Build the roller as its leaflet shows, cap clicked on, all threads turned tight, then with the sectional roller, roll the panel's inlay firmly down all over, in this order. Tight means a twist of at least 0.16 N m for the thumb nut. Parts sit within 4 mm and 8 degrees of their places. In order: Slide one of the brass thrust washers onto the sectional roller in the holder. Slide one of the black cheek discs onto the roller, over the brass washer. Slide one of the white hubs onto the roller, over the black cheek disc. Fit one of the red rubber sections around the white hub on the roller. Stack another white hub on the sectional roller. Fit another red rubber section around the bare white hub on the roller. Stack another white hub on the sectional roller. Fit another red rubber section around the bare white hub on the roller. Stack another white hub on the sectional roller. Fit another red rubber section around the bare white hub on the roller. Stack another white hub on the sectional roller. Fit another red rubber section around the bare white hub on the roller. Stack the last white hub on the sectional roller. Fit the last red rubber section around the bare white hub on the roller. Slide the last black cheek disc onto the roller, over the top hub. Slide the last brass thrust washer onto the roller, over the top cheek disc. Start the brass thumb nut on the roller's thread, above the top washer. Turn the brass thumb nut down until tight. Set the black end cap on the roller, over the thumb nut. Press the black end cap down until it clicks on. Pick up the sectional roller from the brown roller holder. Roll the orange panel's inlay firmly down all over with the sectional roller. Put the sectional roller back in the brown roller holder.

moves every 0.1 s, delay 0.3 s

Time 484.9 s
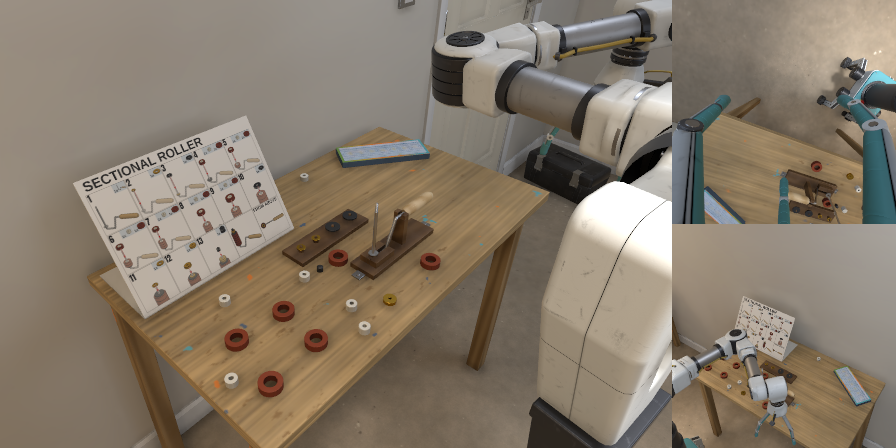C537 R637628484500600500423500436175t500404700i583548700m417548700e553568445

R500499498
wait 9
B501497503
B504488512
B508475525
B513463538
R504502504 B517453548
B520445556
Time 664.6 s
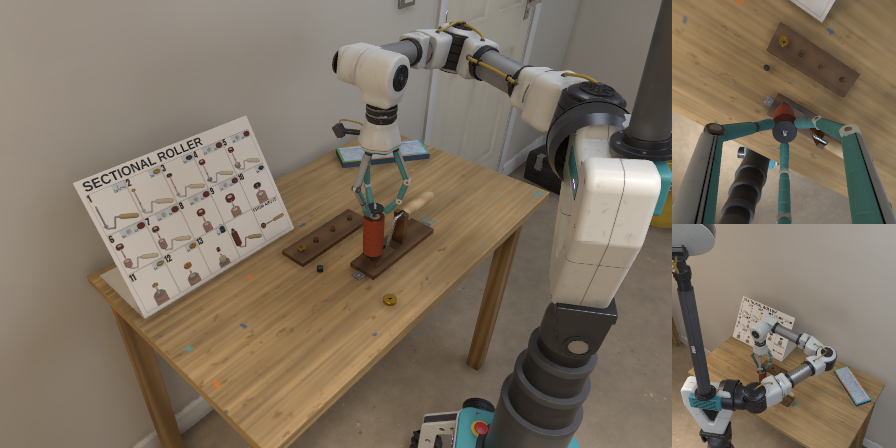C537 R524654474500600500567501574035t500477699i521513699m479513699e572591547

Rt500501500i499499500m501500500
Rt500499500i501500500m500501500
R500499499t500498500i502501500m499501500
Rt500497500i502501500m498501500
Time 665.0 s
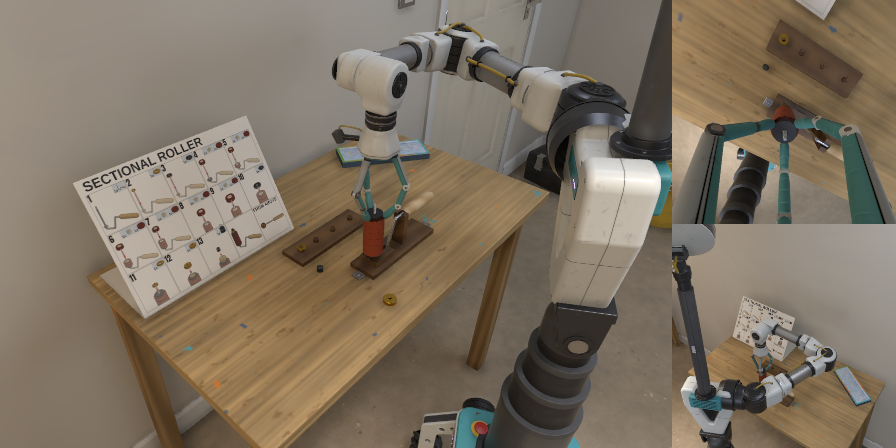C537 R524656474499600500567501574035t500477699i521513699m479513699e573591548

Ri503502500m497501500
Rt500496500i503502500m496502500
Rt500496500
Ri502501500
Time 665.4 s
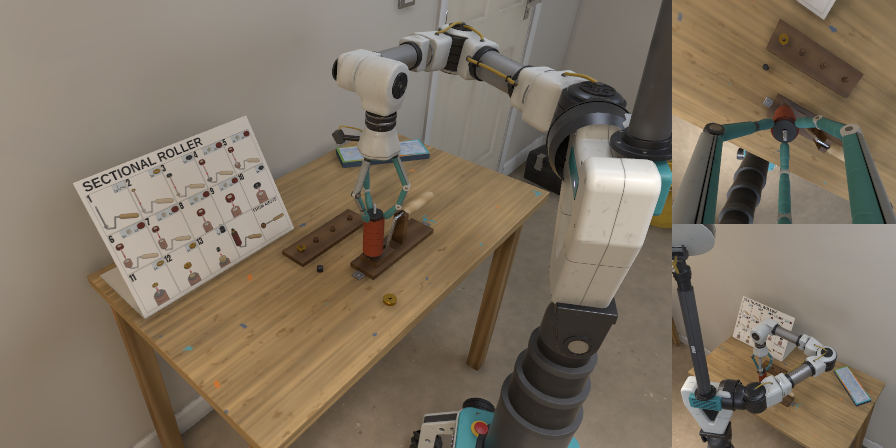C537 R524656474499600500567501574038t500475699i523513700m478514699e573591548

Rt500498500m499500500
hold
hold
R501488499
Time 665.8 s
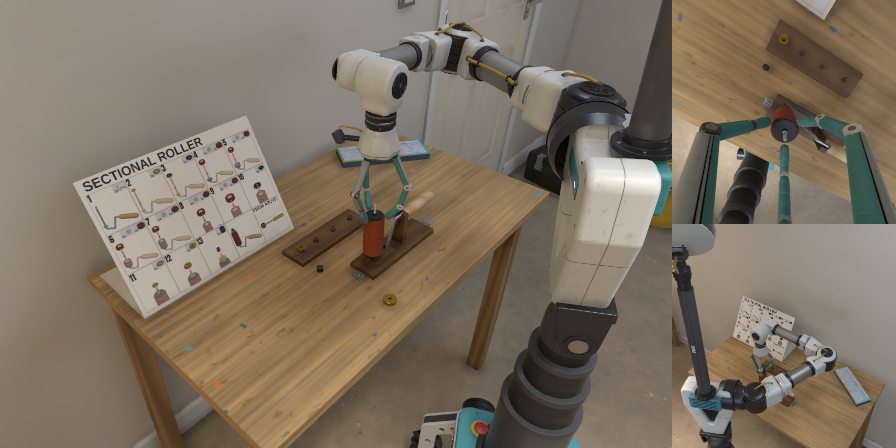C537 R524656474499600500567501574048t500470699i526516700m474516700e573591548

R499477499t500503500i497498500m502498500
R492465500t500505500i496497500m504497500
R482463502t500505500i496497500m504497500
R464476506t500504500i496498500m504498500
R449495509501500499500t500507498i491495497m509495497
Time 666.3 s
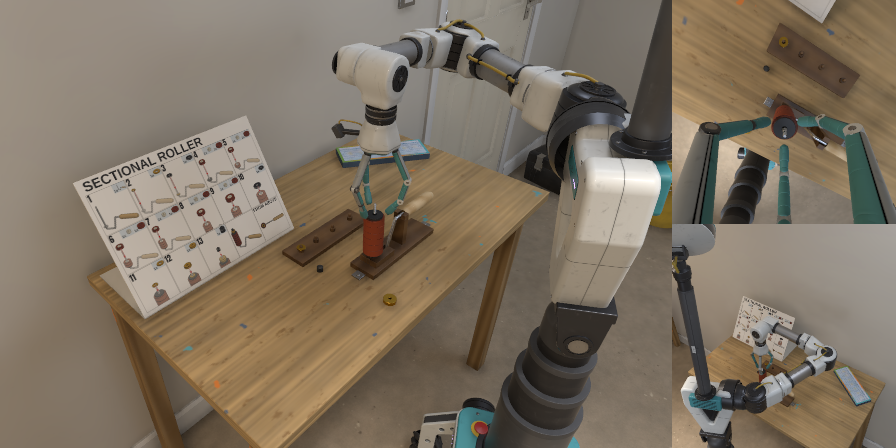C537 R524652474499600499567501574045t500471699i525515700m475515700e573590548

R439512512t500501500i498499500m502499500
R437520512e474506484
R439526511
R444532510
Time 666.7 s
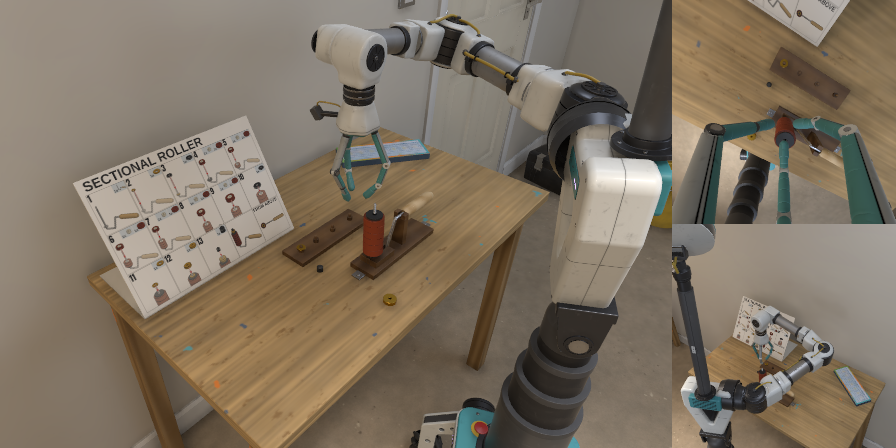C537 R511645476500600500567500574028t500479698i517510698m482510698e567587544

R455544508
R468553506i501500500
R483554504
R493548501
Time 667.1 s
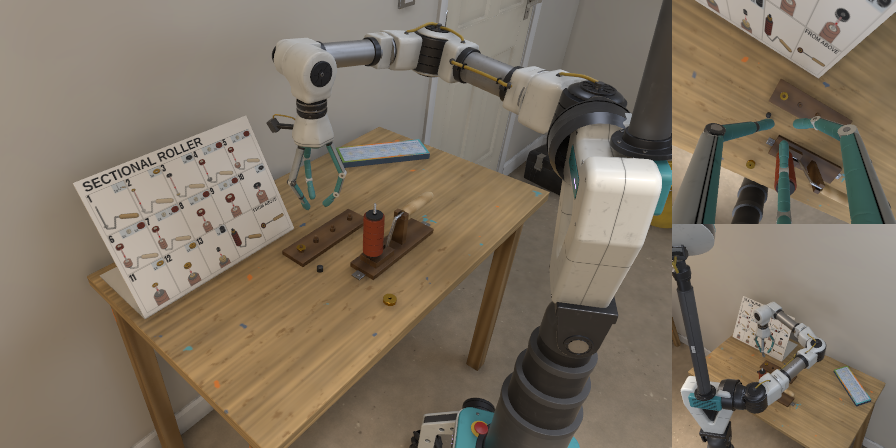C537 R490655480501600500567499574033t500476699i519511700m480511699e558590538

R498537500
R501527499
R501516499
R501509498
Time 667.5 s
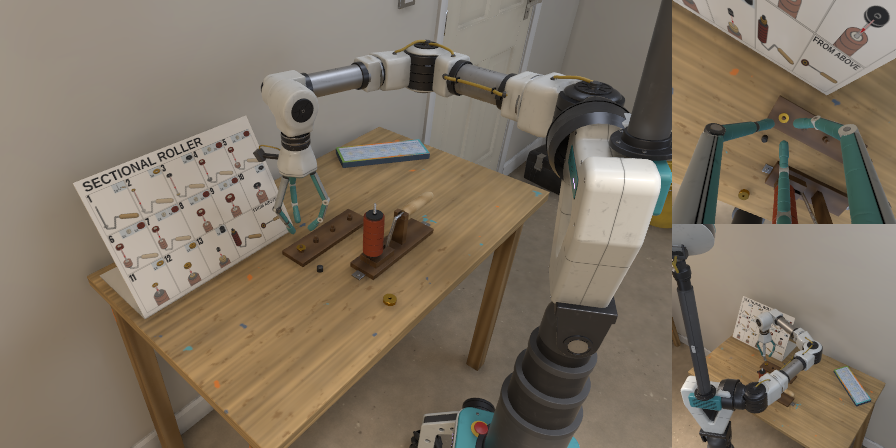C537 R483671482501600500567499574034t500476699i520511700m480511699e554598535

hold
R501501498
hold
hold
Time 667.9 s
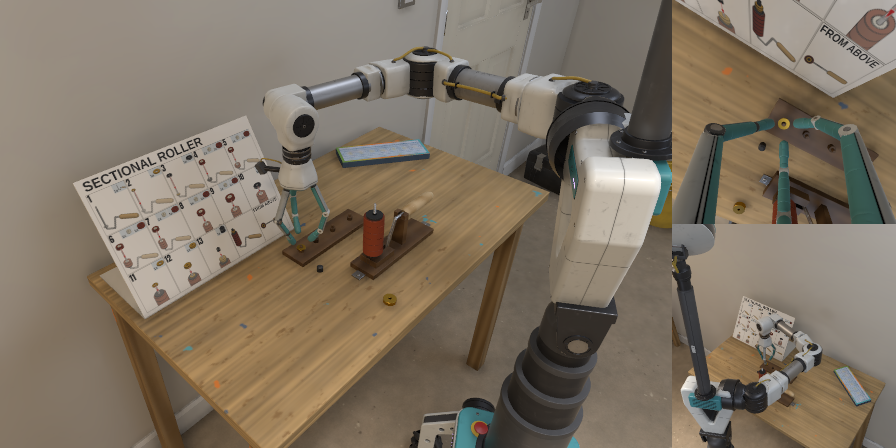C537 R483679482500600500567500574034t500476699i520511700m480511699e554601535

hold
R501505499
R501511500
R501516500
R500516499
R500513499
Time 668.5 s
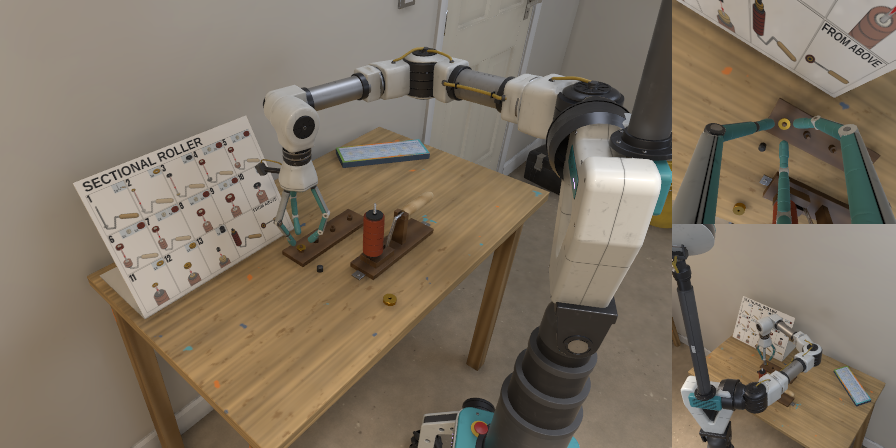C537 R483680482500600500567500574034t500476699i520511700m480511699e554602535

R501509499
R501504499
hold
hold
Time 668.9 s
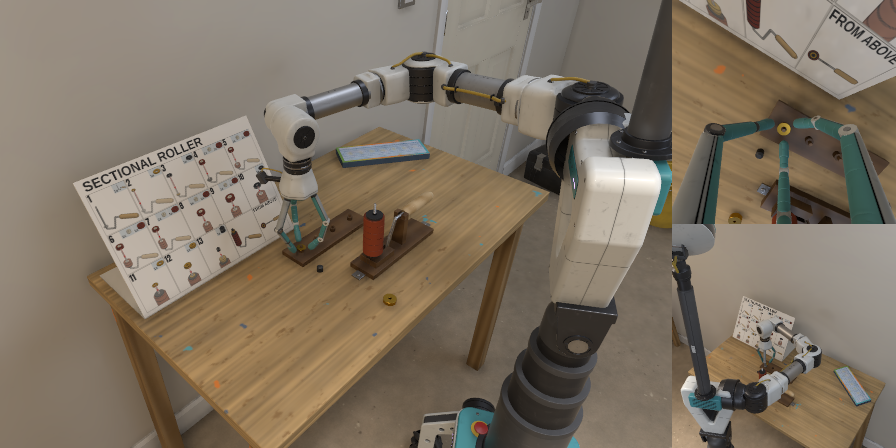C537 R483686482500600500567500574034t500476699i520511700m480511699e554605535

Rt500505500i495498500m504498500
hold
Rt500505500i496498500m504498500
Ri497498499m503498499
Rt500503499i496497499m505497499
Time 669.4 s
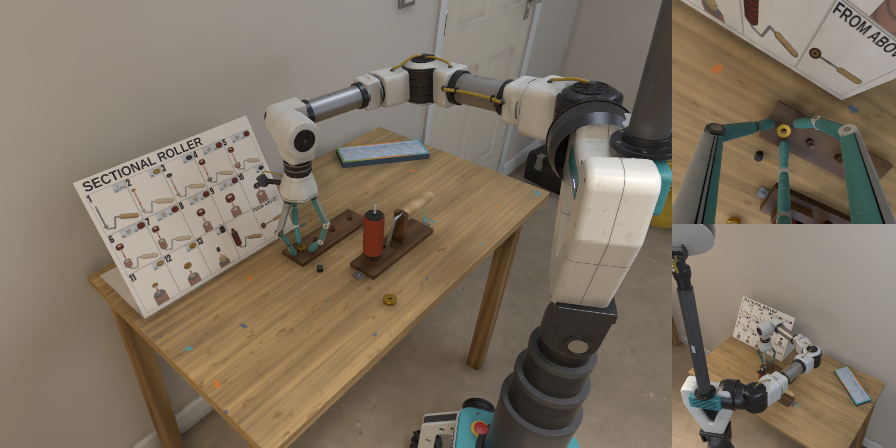C537 R483687482500600500567500574032t500477699i520511700m481511699e554605535

Rt500501500i498499500m502499500
Rt500503499i497498499m503498499
Ri496498499
Rt500503499m503498499
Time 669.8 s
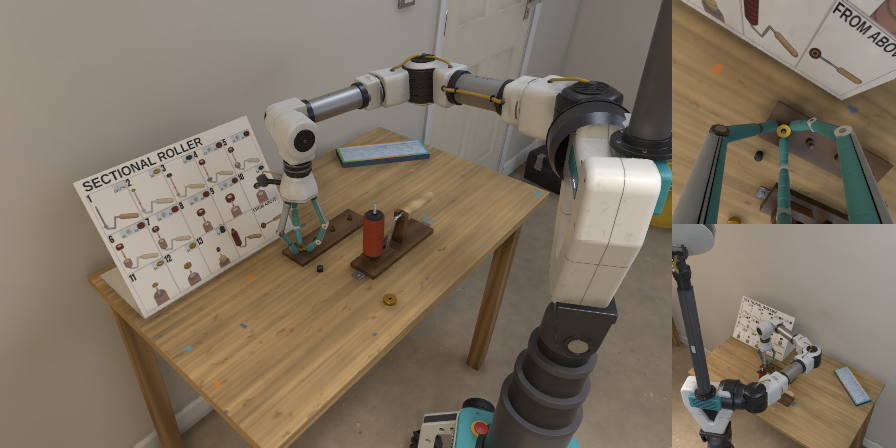C537 R483687482500600500567500574021t500482699i514508699m486508699e554605535

hold
hold
R501492499m504498499
R501485499
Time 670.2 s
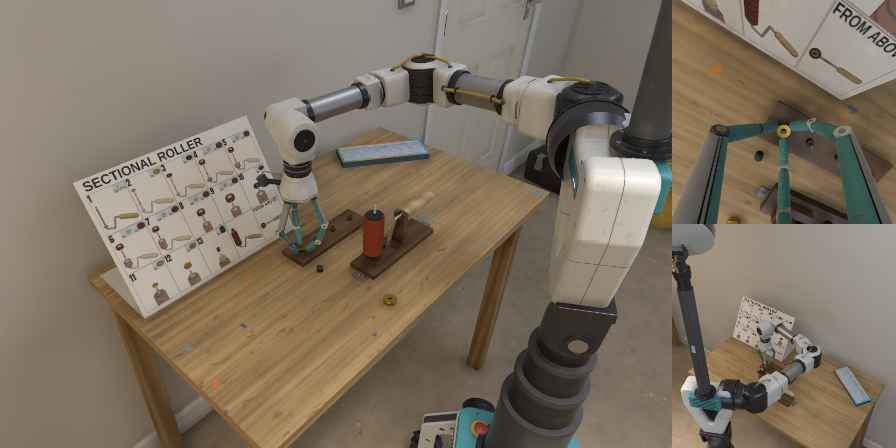C537 R483687482500600500567500574019t500483699i513508699m486508699e554605535

R503473498
R507464497
R517454496
R528449494e515476513
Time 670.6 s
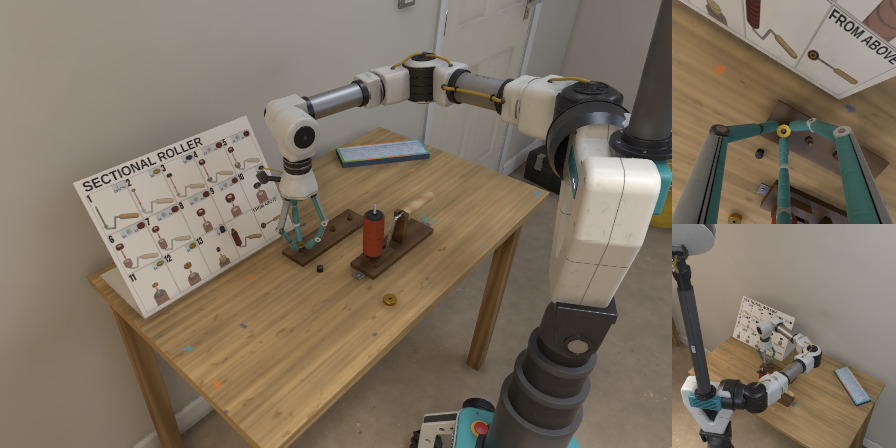C537 R483684482500600500567500574019t500483699i514508699m487508699e554604535

R538448492
R543448491
R544449490
R545450489
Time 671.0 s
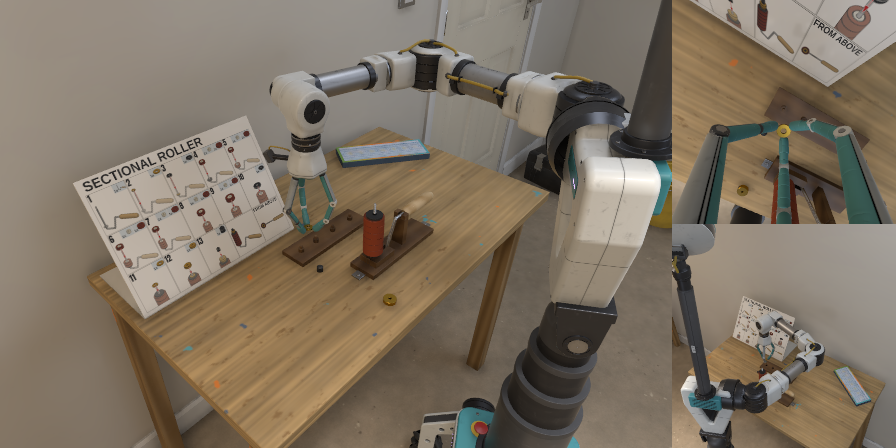C537 R490669481500600500567500574019t500483699i514508699m487508699e557598538

R545451490
R545452490
R542459491
R538468491
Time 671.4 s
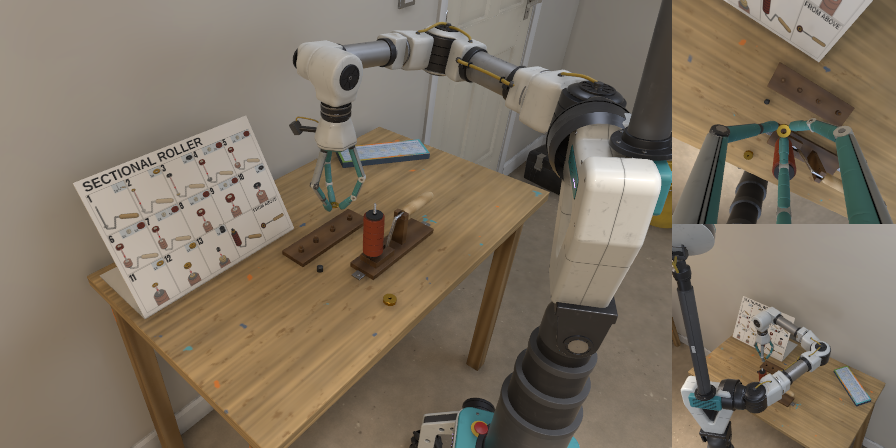C537 R505652478499600500567500574019t500483699i514508699m487508699e564590542

R531480492
R524488494e512494506
R516494496
R509496497
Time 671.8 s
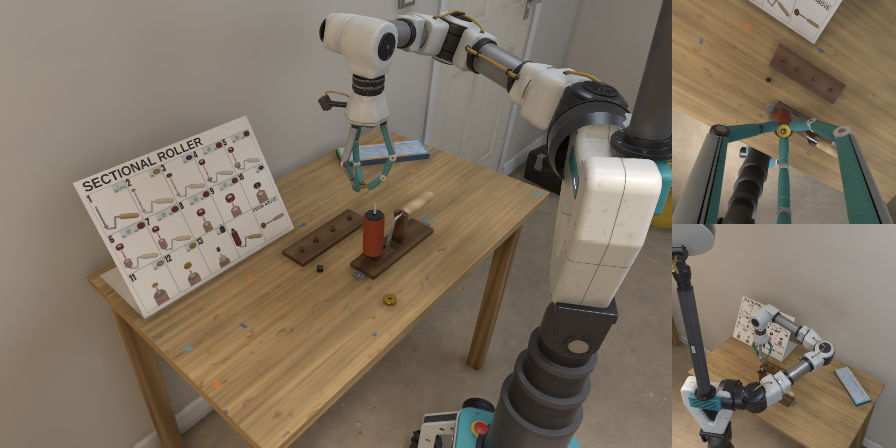C537 R519638475499600500567500574019t500483699i514508699m487508699e569585545

R505498497
hold
hold
hold
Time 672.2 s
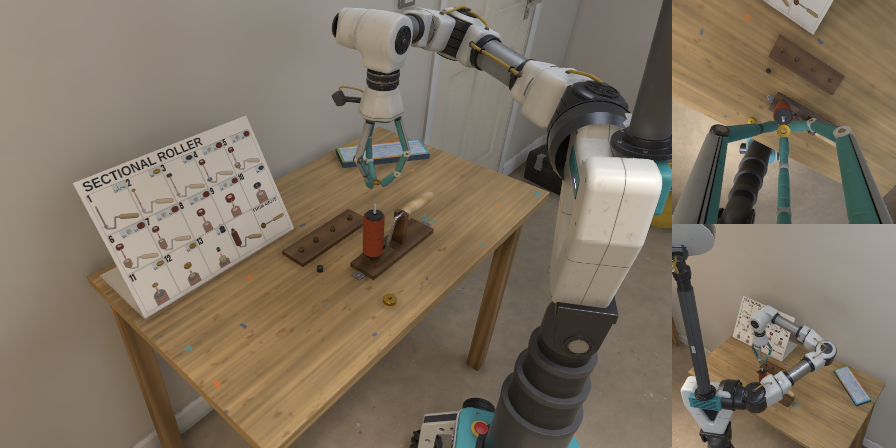C537 R524636474500600500567500574019t500483699i514508699m487508699e572583546

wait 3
R501506499t500502500i497497499m504499499
R501514499
R501524499499500500500
R501529499
R501526499
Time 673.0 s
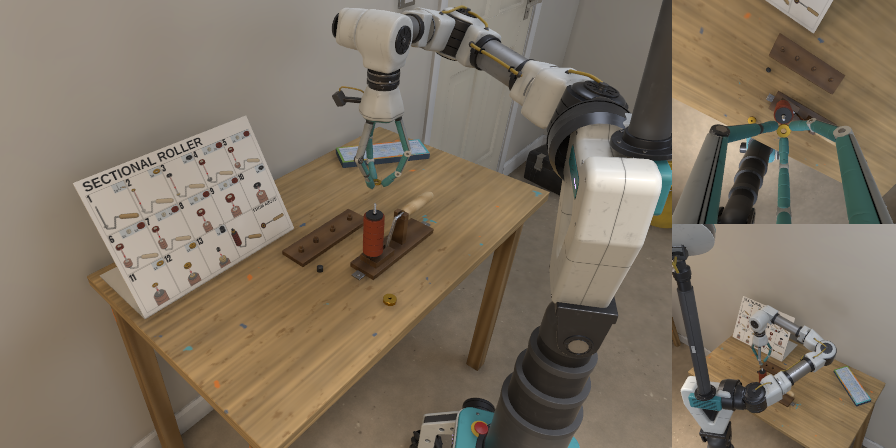C537 R525637474500600500567500574019t500483699i514508699m487508699e571583546

R501520498
R500513498
R500510498
R500509499i496499498m502498499
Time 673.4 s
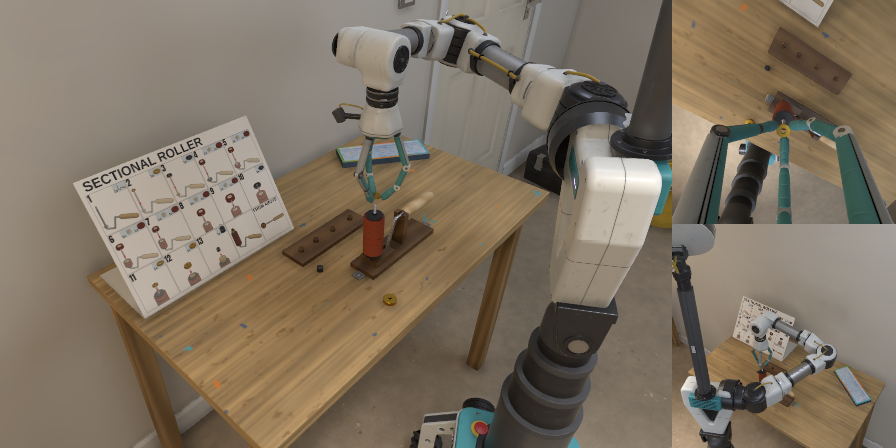C537 R525645474500600499567500574019t500483699i514507699m487508699e572587547

R501509499
R501511499
R501511498
R501509498
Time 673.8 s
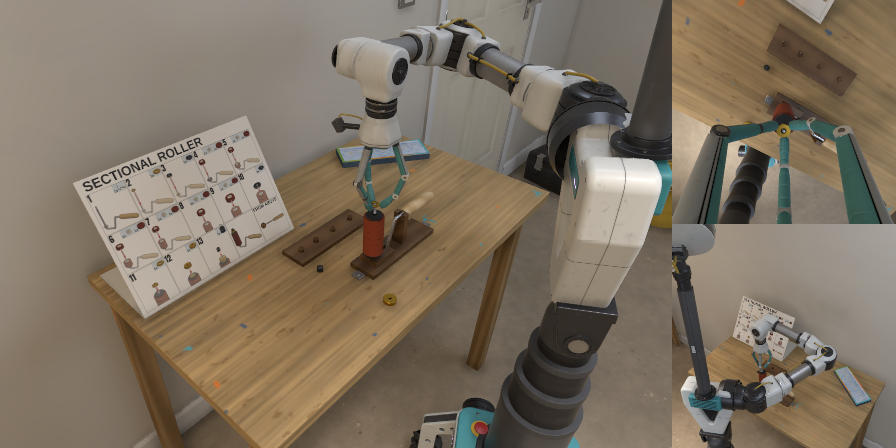C537 R524650474500600499567500574019t500483699i514507699m487508699e573590547

R501505498i498499499
Rt500501500i499500500m501499500
Rt500499500i501500500m499500500
Rt500498500i501500500m498501500
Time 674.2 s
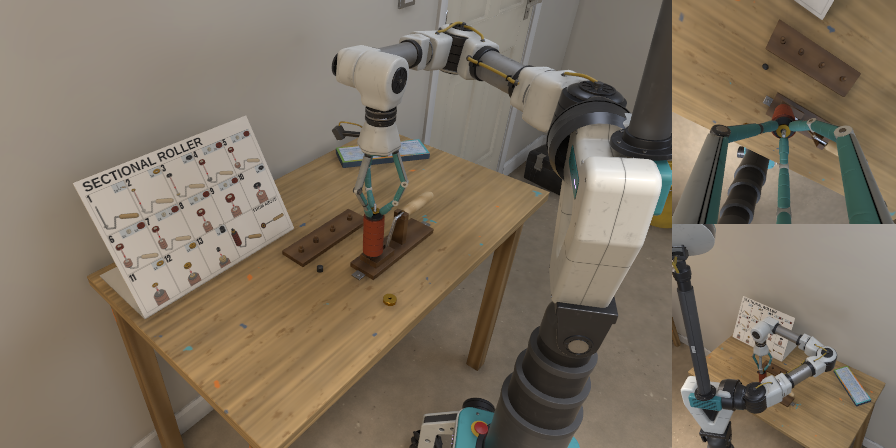C537 R525654474500600499567500574019t500483699i513508698m486508699e573591548

Rt500497500i502501500
Rt500497500i502501500m497502500
R500500499t500497500i503502500m496503501
Ri503502500m495503501
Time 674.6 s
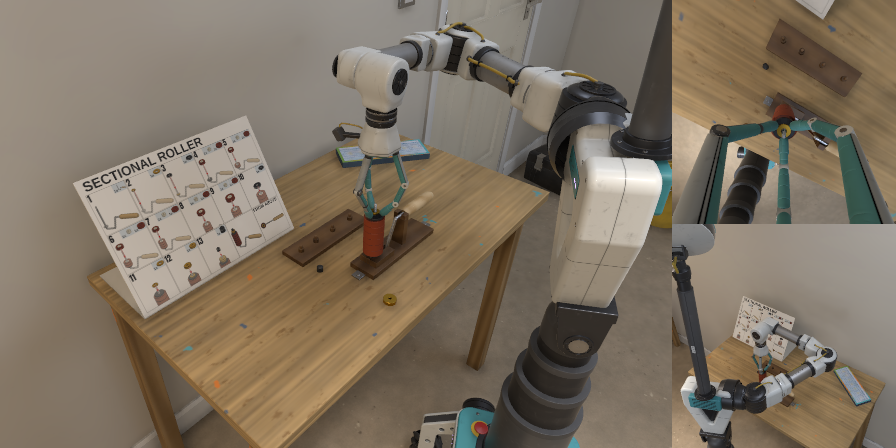C537 R525655474500600499567501574021t500483699i515508699m486508699e573592548

Ri503502500
Ri500501500
Ri499500500m497502501
Ri499499500
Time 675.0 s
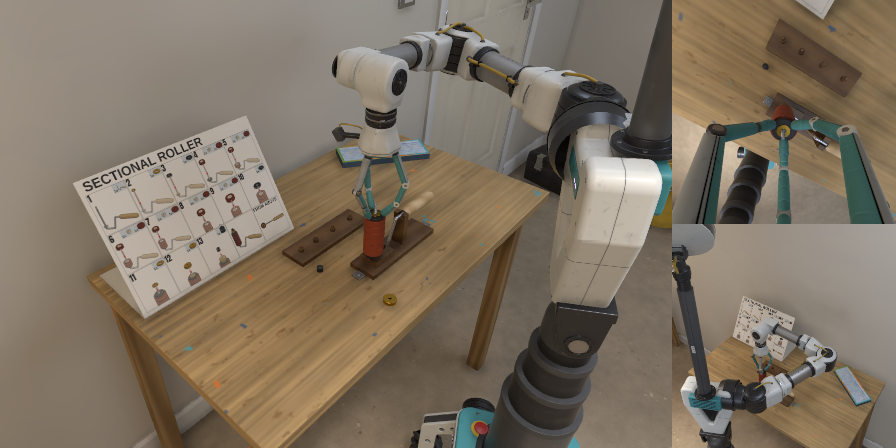C537 R525655474500600499567500574027t500479699i517510698m483509698e573592548

Rm498502501
hold
R501498499t500496500i503502500m495504501
R501489499t500493500i506504501m491507502
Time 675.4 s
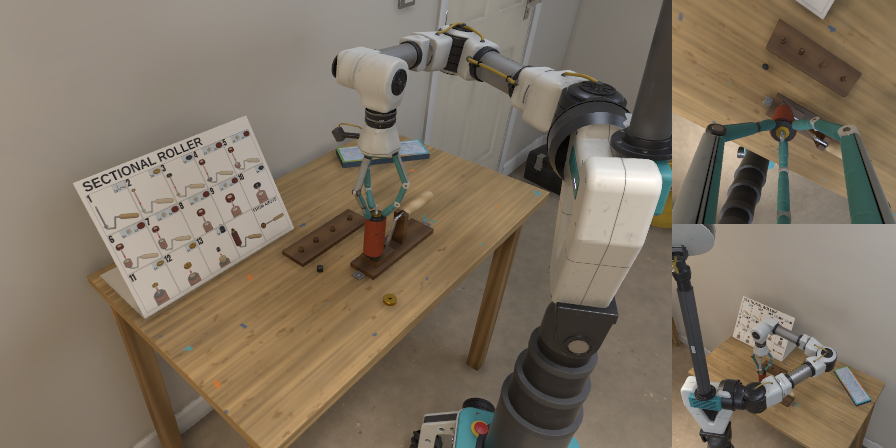C537 R524655474500600499567500574029t500478699i517511698m481510698e573592548

R501479499i506504501m491508502
R501469498501496500500i505502501m497503500e501484500
R501465497501491500500m501499499
R502467493501485500500
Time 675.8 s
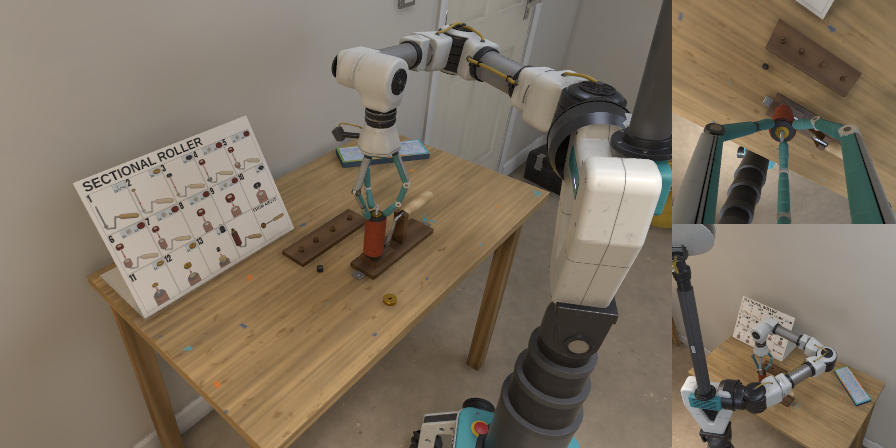C537 R525655474500600499567500574033t500476699i518511698m479511699e573591548

R503473489500480500500m502498500
R505488484500478500500i500501500m501499500
R506504479500477500500
R506517478500477500500
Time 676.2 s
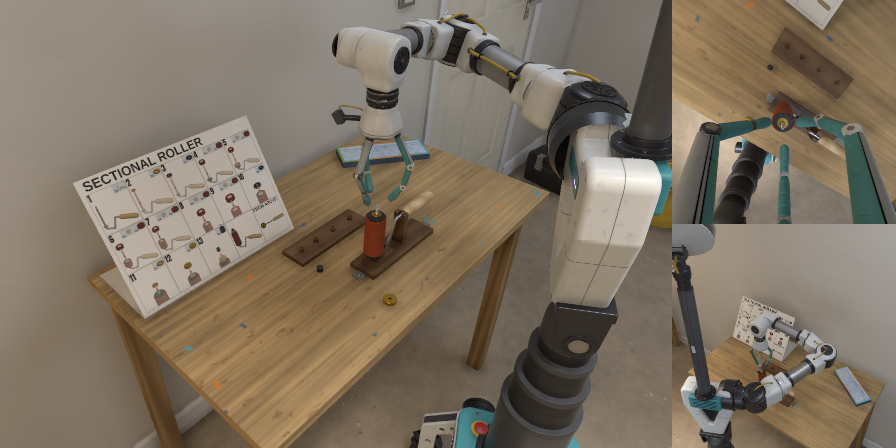C537 R525644474500600500560500580045t500472699i524514699m474515699e572586547

R506523478500477500500
R506524479500477500500
R506524479500477500500
R506524479500476500500
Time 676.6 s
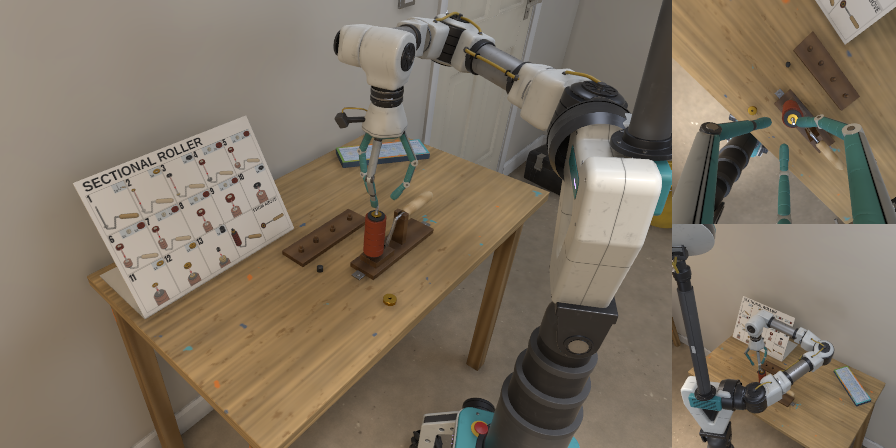C537 R526643468500600500536500593044t500472699i524514699m475514699e567586544

R505524479500477500500
R506524480500477501500e491511495
R506524480500477501500
R506524480500477500500
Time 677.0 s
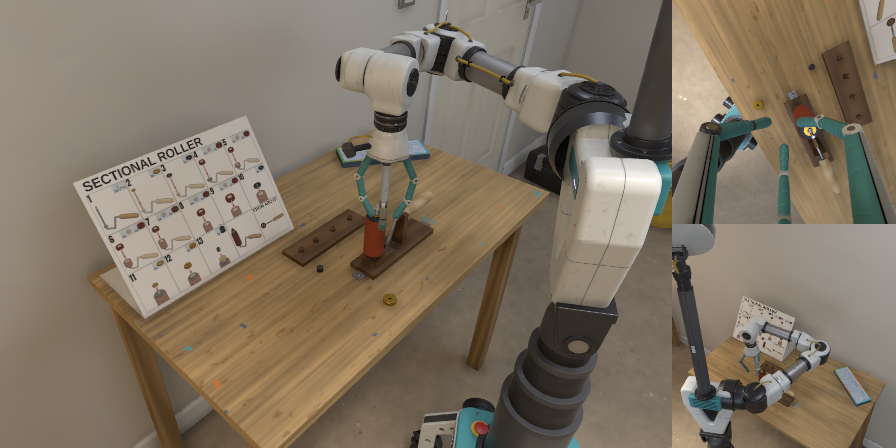C537 R528652461500600500509500600044t500472699i524514699m475514699e562590541

R506524480500477500500
R505525480500477500500
R506525481500477500500
R505526482500477500500
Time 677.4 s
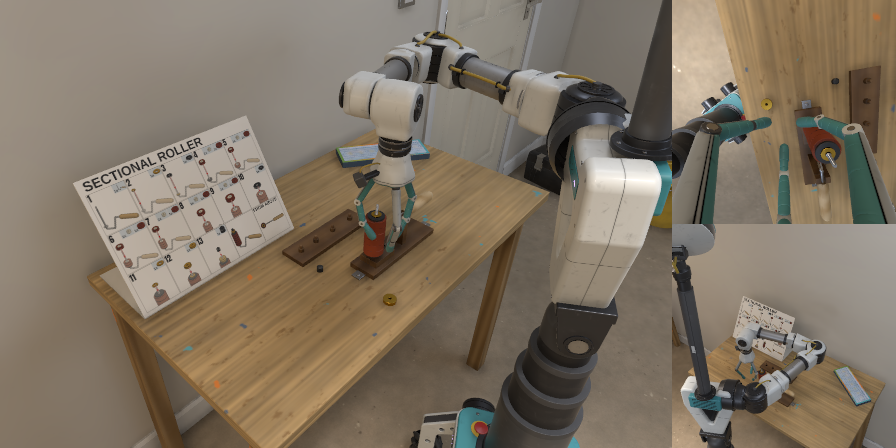C537 R530660454500600500481500598044t500472699i524514699m475514699e557594538

R505527484500478500500
R504527486500481501500
R503526489500486501500
R503524492500492500500
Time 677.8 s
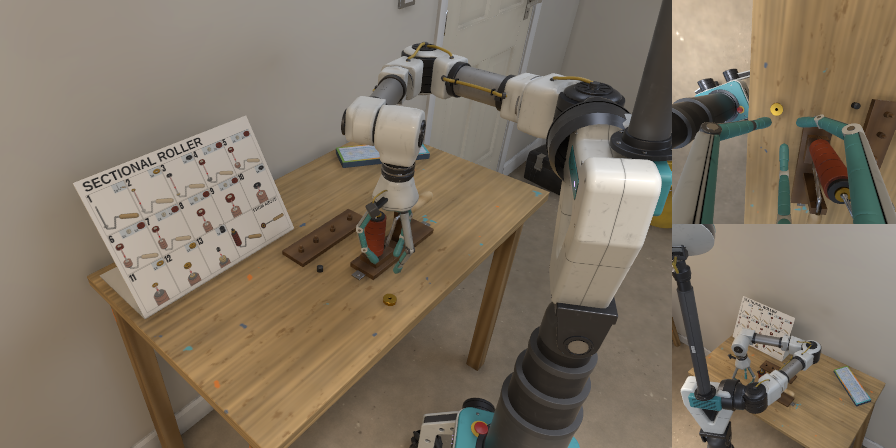C537 R532669448500600500455500589044t500472699i524514699m475514699e552599533

R502520494
R501514496
R501509498
hold
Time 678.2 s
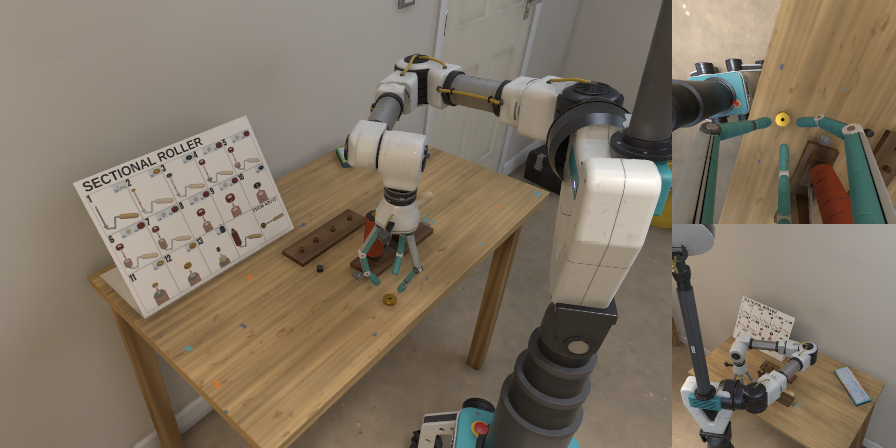C537 R533678444500600500439499580044t500472699i524514699m475514699e549605531

R501501499
R501500499
hold
hold
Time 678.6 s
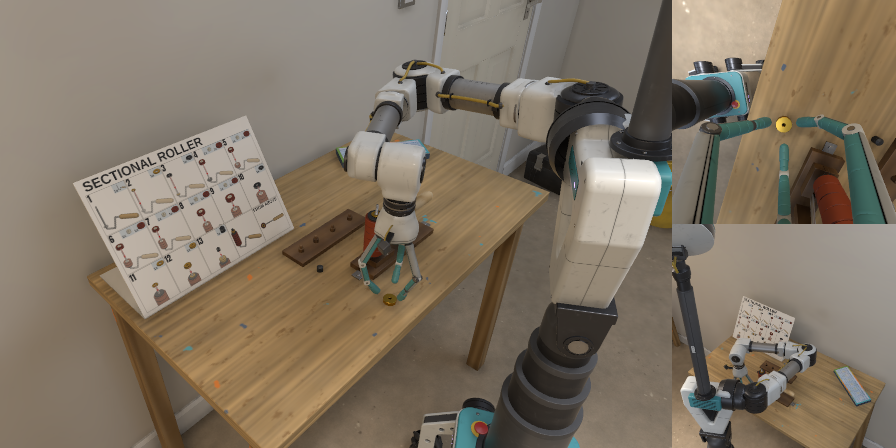C537 R533683444500600500438500579044t500472699i524514699m475514699e549607530

hold
R500505498
R500511498
R501516498e503506503
R501517499
R501513499
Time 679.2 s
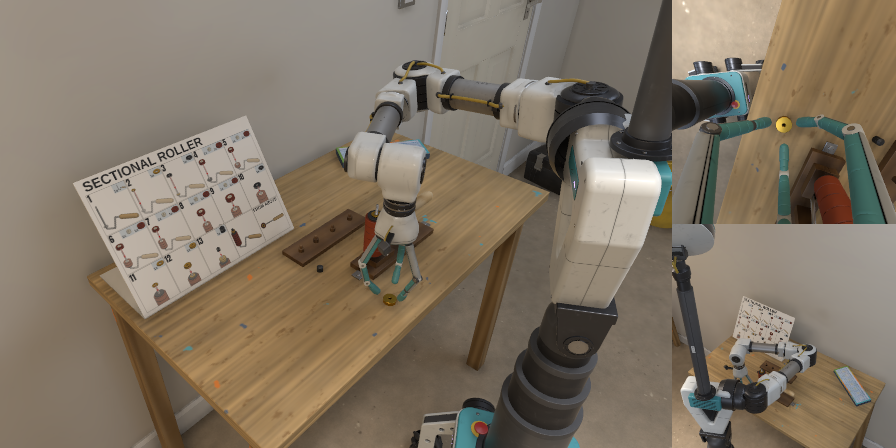C537 R533683444500600500438500579044t500472699i524514699m475514699e549608530

R500509499
hold
hold
hold
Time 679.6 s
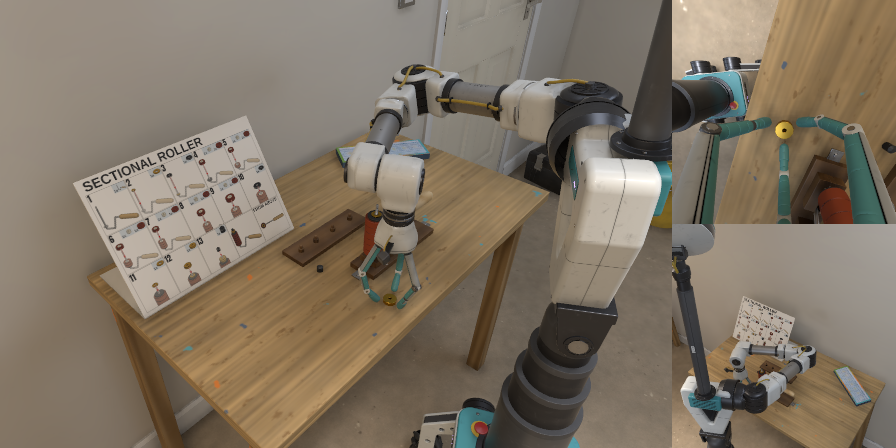C537 R533689443500600500438500579044t500472699i524514699m475514699e549610530

R501499499t500505500i496497500m505497500
Rt500511500i491494500m509494500
Rt500512500i490494500m510494500
Rt500502500i499499500m501499500
Rt500503499i495497498m506497498
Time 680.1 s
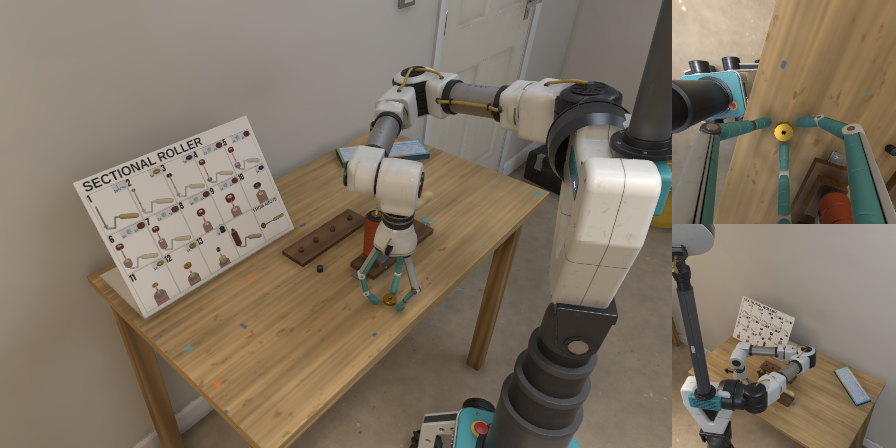C537 R533691443500600500438500579042t500472699i524514699m476514699e549611530

Rt500507497i489494496m511493496
Rt500511496i486492495m514492495
hold
Rt500509497
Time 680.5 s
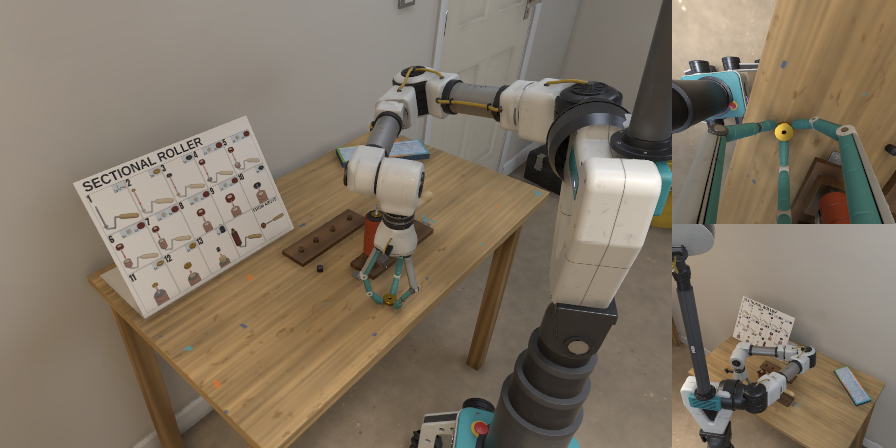C537 R533691444500600500438500579028t500480699i518510699m482510699e549611530

Rt500508498
hold
hold
R501492499
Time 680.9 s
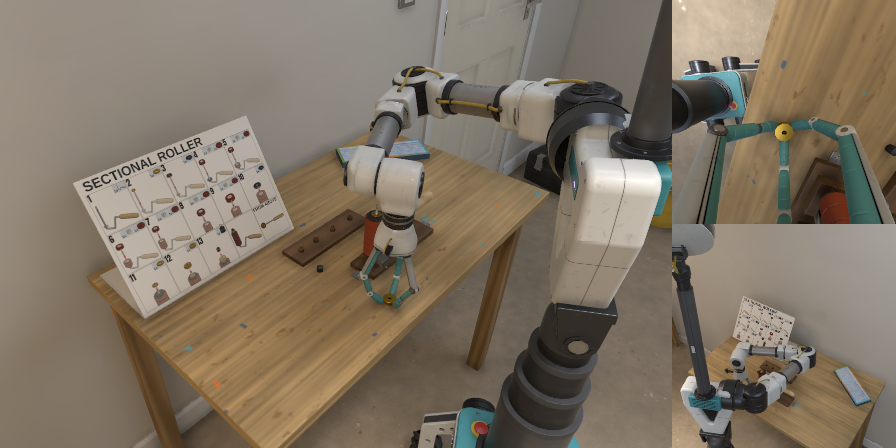C537 R533691444500600500438500579024t500482698i516509699m484510699e550611530

R501485499
R500475501500498500500
R499469502500494500500
R499466504500488500500
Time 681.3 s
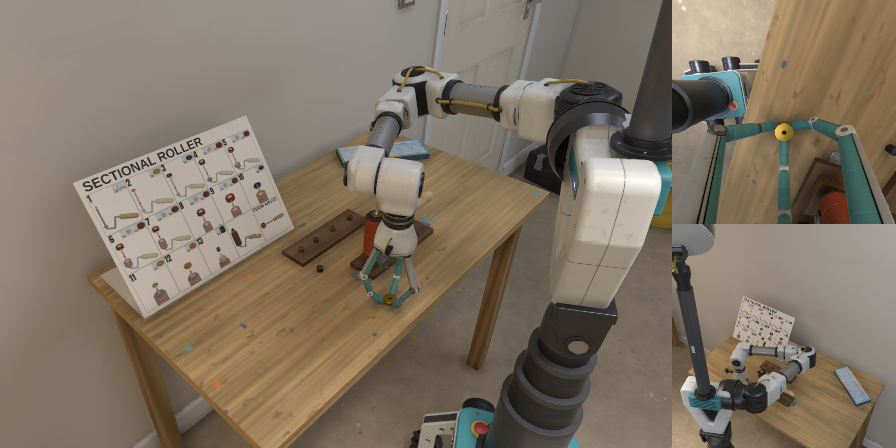C537 R533690444500600500438500579024t500482699i516509699m484510699e550610530

R499468506500482500500
R499469508500478500500
R498470510500477500500
R498471511500476500500
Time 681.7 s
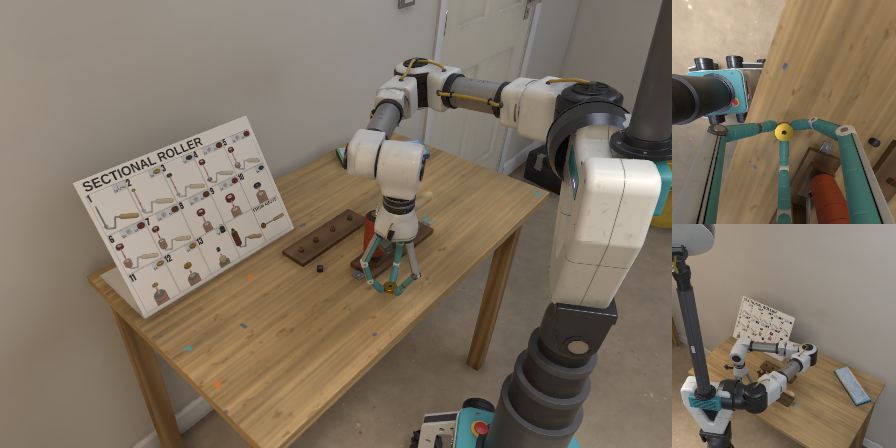C537 R533681444500600500434500575024t500482699i516509699m484510699e550605531

R497471512500476500500
R497472513500476500500
R497471513500476500500
R497472513501476500500
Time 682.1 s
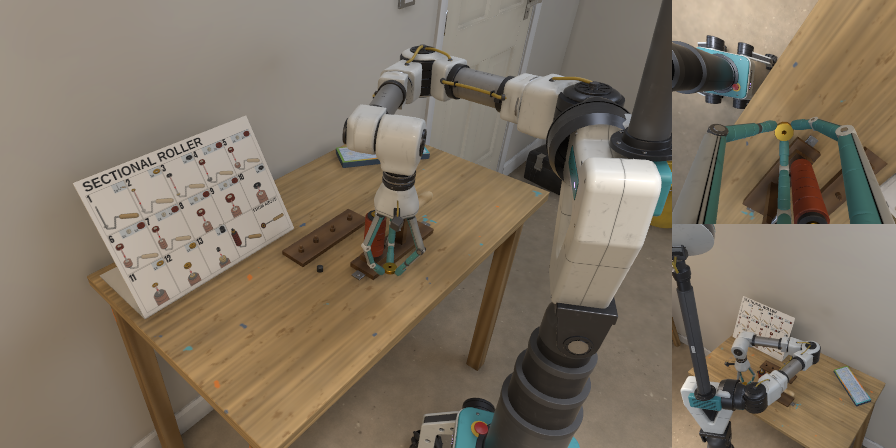C537 R532672447500600500418500558024t500482699i516509699m484510699e552599534

R497472513501476500500e513484510
R497471513501477500500
R497471513500477499500i487494496m512491496
R497471513500477500500
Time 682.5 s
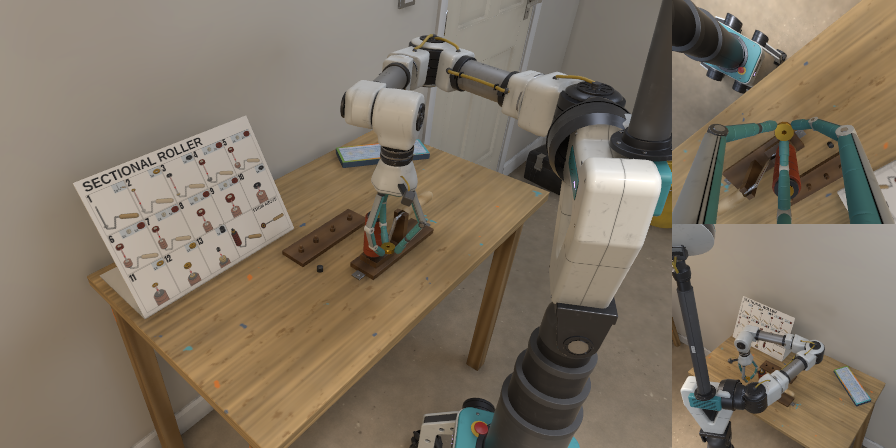C537 R531661453500600499404500528024t500482699i516509699m484510699e557595537

R497472513500476500500
R498472513501476500500
R497472513501476500500
R497473514501476500500i489493496m514493495
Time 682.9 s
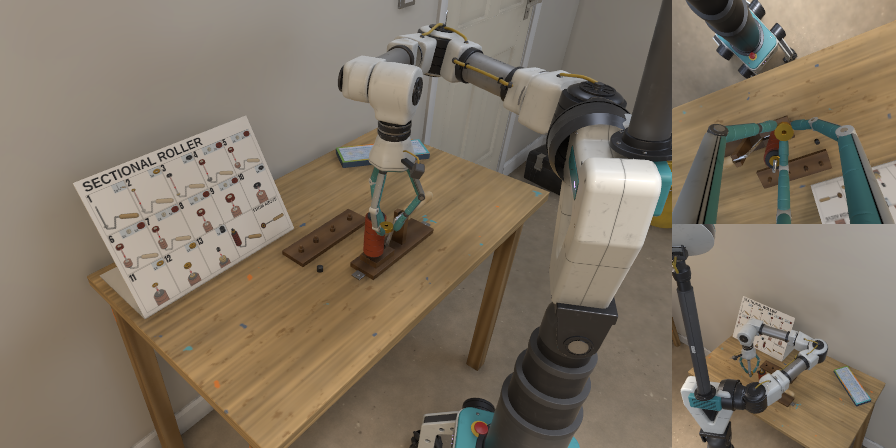C537 R529652458500600499400500500024t500482699i516509699m483509699e560590540

R496473515500477500500
R497476516500480500500
R496479517500485500500
R496484518
